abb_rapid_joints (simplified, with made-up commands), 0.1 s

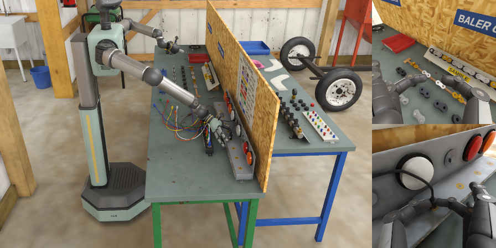R joints 81 40 -126 61 -16 -43 -128, 781 -518 54, 72 -53 -44, -58 -82 3, 7, tips 0 -14 129, 23 78 145, 0 11 131, -23 78 145. L joints 65 87 -76 125 -43 -63 -134, 561 517 227, 73 50 -47, 57 -82 1, 25, tips 0 23 129, 23 -102 129, 0 -20 131, -23 -103 129. Torso joints 820. Base. Camera 429 -2123 1057, 5 87 -49, 100 -5 0
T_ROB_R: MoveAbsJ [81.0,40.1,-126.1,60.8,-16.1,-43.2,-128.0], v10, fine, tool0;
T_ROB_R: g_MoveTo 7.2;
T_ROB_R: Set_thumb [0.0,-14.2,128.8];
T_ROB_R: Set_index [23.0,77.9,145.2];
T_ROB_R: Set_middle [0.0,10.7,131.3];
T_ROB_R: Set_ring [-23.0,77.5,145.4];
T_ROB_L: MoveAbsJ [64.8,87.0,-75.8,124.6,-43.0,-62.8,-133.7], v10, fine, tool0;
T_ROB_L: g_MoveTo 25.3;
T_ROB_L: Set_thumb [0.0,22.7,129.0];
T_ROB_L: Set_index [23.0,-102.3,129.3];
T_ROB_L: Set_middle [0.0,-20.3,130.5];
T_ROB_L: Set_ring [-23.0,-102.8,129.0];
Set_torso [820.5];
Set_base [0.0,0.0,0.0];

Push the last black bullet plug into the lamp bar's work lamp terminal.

T_ROB_R: MoveAbsJ [78.8,40.1,-124.1,59.7,-14.7,-43.1,-130.4], v100, fine, tool0;
T_ROB_R: g_MoveTo 0.0;
T_ROB_R: Set_thumb [0.0,8.3,110.0];
T_ROB_R: Set_index [23.0,77.8,145.3];
T_ROB_R: Set_middle [0.0,-23.7,98.3];
T_ROB_R: Set_ring [-23.0,77.4,145.4];
T_ROB_L: MoveAbsJ [64.9,86.7,-75.8,124.4,-43.3,-62.8,-133.6], v20, fine, tool0;
T_ROB_L: g_MoveTo 25.4;
T_ROB_L: Set_thumb [0.0,23.0,129.2];
T_ROB_L: Set_index [23.0,-101.8,129.5];
T_ROB_L: Set_middle [0.0,-20.4,130.5];
T_ROB_L: Set_ring [-23.0,-102.9,128.7];
